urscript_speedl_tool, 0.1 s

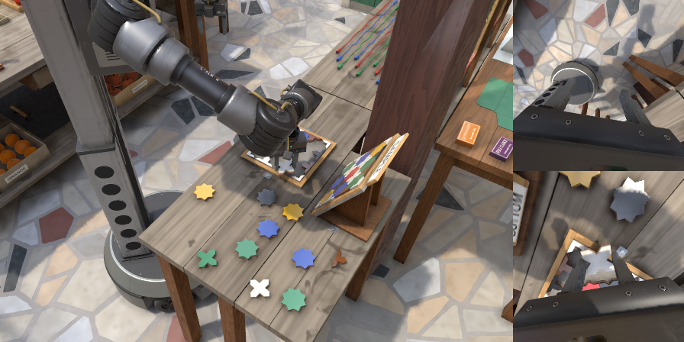R 88 1016 923, -1 100 0, -98 -1 -18, 46. L -168 895 1511, 0 100 0, 99 0 -11, 80. Base. Camera 1879, 0 75 66, 100 0 0

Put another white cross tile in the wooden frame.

speedl(in_tool([-0.144, -0.100, 0.033, 0.00, 0.00, 0.00]), a=5) # right
rq_move(173) # right
speedl(in_tool([0.000, 0.000, 0.000, 0.00, 0.00, 0.00]), a=5) # left
rq_move(70) # left
set_base([0.000, 0.000, 0.00])
